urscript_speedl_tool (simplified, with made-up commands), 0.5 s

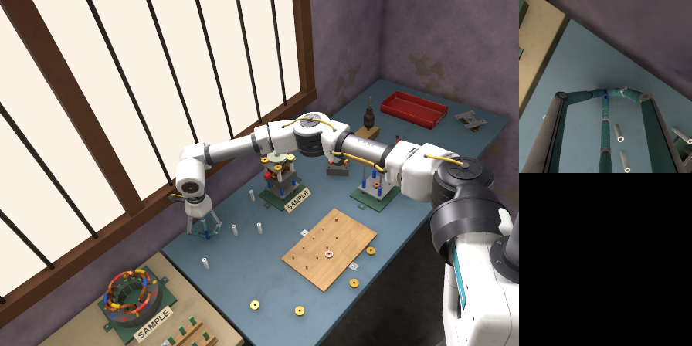R -329 971 777, -11 99 11, 70 0 72, 9, tips 0 -10 200, 9 5 200, -10 6 200. Base. Camera 1004, -10 68 73, 99 15 0

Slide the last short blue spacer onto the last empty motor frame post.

speedl(in_tool([-0.036, -0.016, -0.073, 0.01, 0.01, -0.07]), a=5)
rq_move(255)
set_thumb([0.000, 0.002, 0.000])
set_index([-0.002, 0.000, -0.001])
set_middle([0.002, -0.002, -0.001])
set_base([0.000, 0.000, 0.000])
